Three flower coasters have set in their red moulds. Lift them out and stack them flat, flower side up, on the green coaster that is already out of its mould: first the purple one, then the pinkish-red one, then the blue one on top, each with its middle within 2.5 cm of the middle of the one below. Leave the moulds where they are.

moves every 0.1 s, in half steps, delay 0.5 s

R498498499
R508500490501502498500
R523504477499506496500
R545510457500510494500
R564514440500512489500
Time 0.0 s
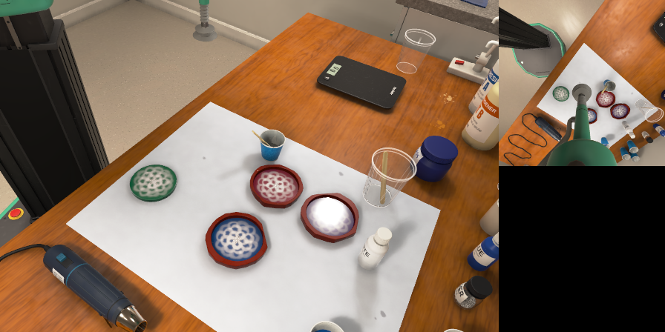C548 R487588405499600500598501519040e422471404

R576516432499514485500
R579516429499514480500
R580516427497514478500
R579514429497512478500
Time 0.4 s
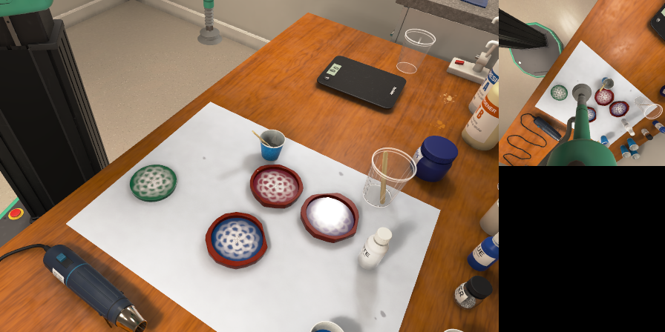C548 R490588402501600500599499516040e424472403

R579516429496512477500
R579516429496510475500
R579516429496510477500
R579514429496510477500
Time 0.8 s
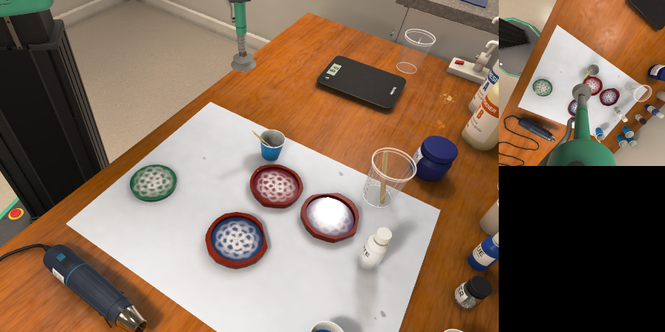C548 R507592387512599499599488506040e431480397

R579516431495510479500
R575516434494508483500
R564512442496506488500
R547508458497504490500
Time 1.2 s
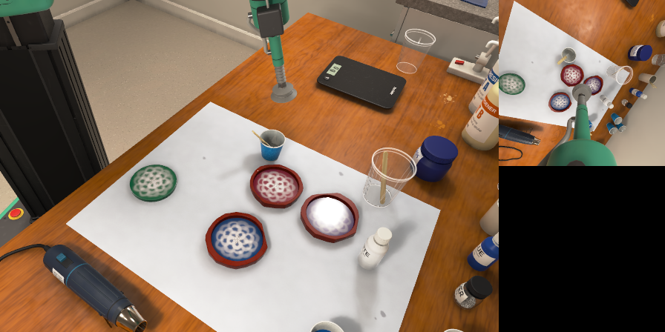C548 R524596372527596495596473499040e437489390

R526504475
R509500493
R500496500499502497500
hold
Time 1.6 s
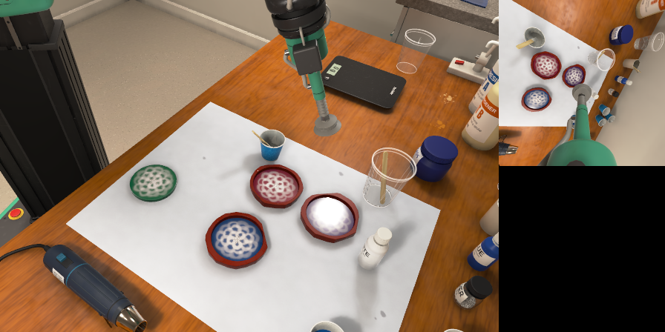C548 R541600357538592490592461494040e443503384

hold
hold
hold
R495498502
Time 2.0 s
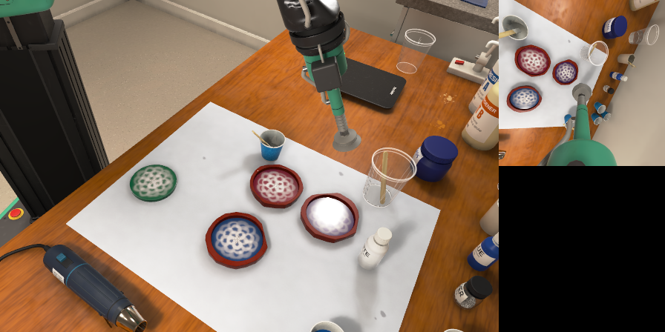C548 R547601352541591488591458493040e445513381

R493496502
hold
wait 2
R497502501
R497510501e502518501
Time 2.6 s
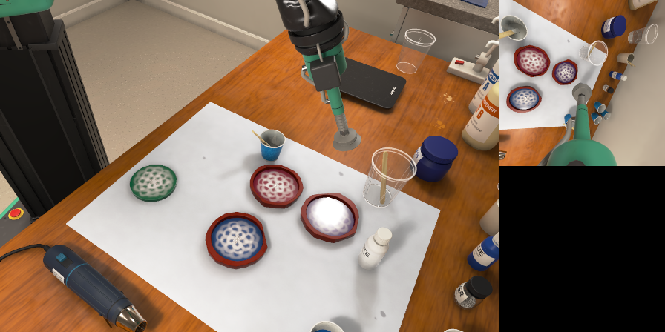C548 R547601352541590488590458492040e445512382

R495522502e502530501
R495534502e502542501
R497544501e502552501
R498548499e504554499
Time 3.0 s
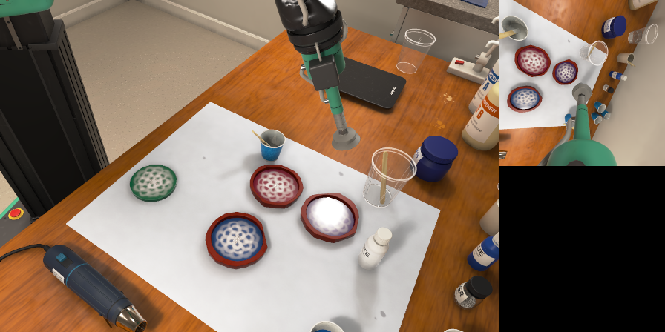C548 R546601352541590488590458492040e445512382

R496544501e503548499
R497532501e502542501
R497528501e502540501
R497532501e500542500
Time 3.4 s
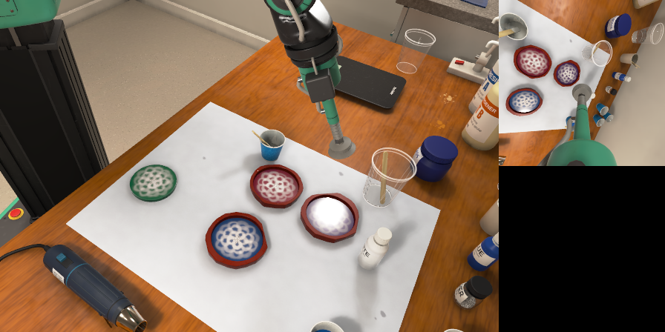C548 R546607353541590488590458492040e445516382

R496534501e502542501
R496534501e502542501
R497532501e502542501
R497534501e500544500
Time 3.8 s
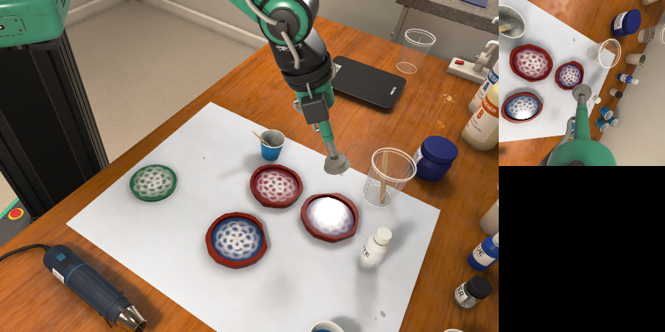C548 R546616353541590488590458492040e445525382

R497536501e500546500
R497536501e502546501
R497534501e500544500
R497534501e500544500
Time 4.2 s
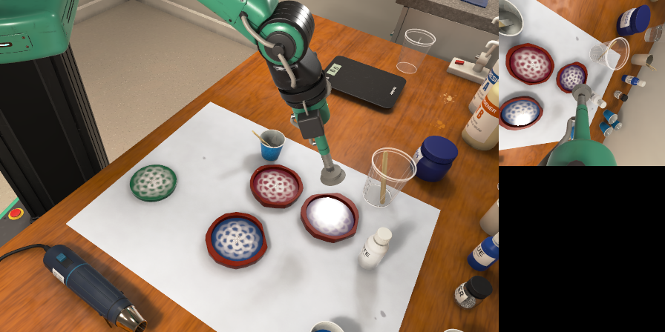C548 R546624353541590488590458492040e445533382

R496538501e503546499
R496538501e503544499
R498532499e500542500
R498526499e500540500
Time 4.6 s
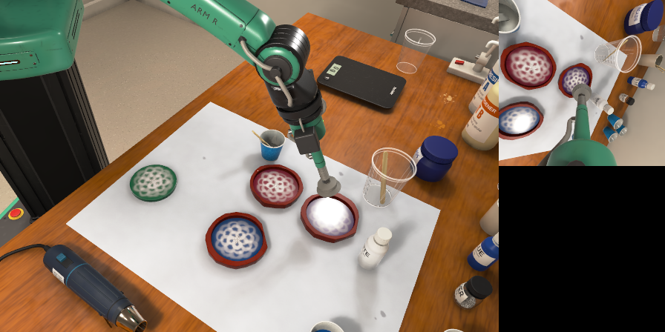C548 R546632353541590488590458492040e445541382

R497520501e499534502
R497508501
hold
hold
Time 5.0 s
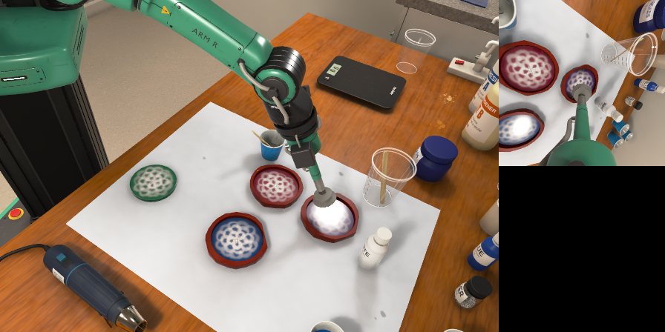C548 R546640353541590488590458492040e445549382

hold
hold
R508516501499498497500
R519534501499498496500
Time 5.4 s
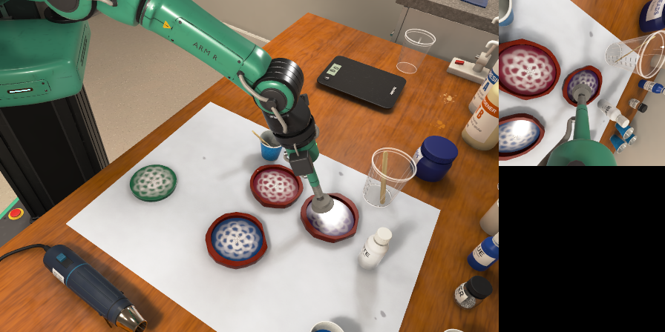C548 R546644353541590488590458492040e445555382

R520544499
R518534498499500497460
R509524499
R500514500
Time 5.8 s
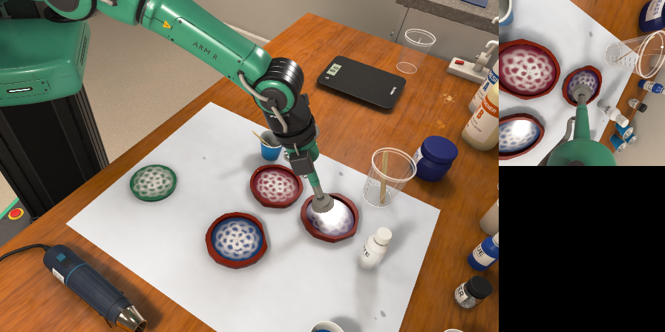C548 R547644353541590488590458492040e445555382

R496510501
hold
hold
hold
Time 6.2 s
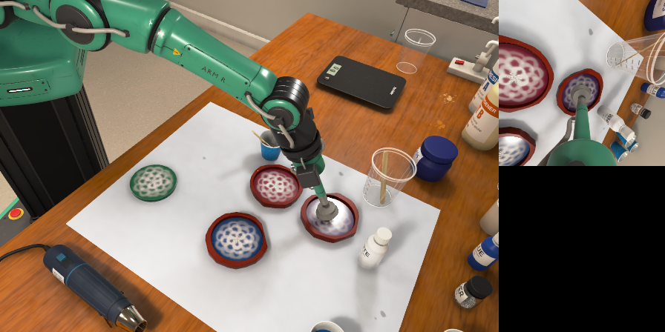C548 R551652352543589488589456493040e447567381

R513506494498500493500
hold
hold
hold
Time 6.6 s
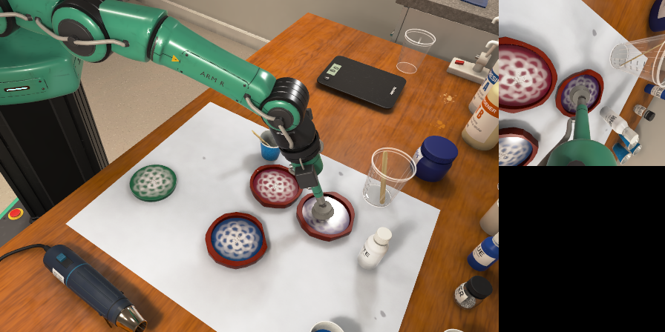C548 R549652353541591489591458493000e448573381

hold
R513484494
R510464495
R494444498
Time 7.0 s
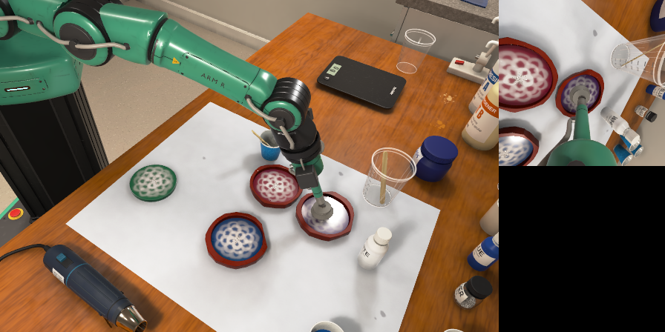C548 R549652353540591489591459492000e448574381

R466444507500500500500
R439456510
R416476514502500505500
R402488517504502508500
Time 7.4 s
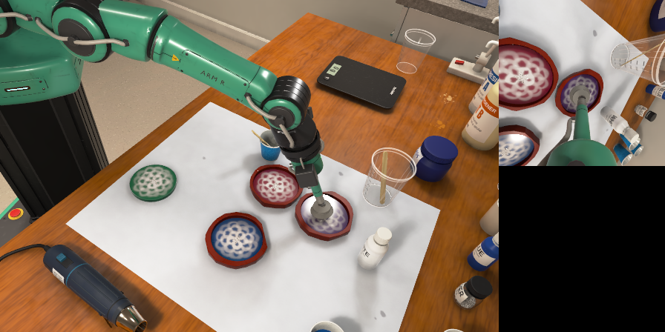C548 R549650353540591489591459493000e448572381

R398494518503502510500
R398500516503502510500
R400500517503502510500
R400500517504502512500
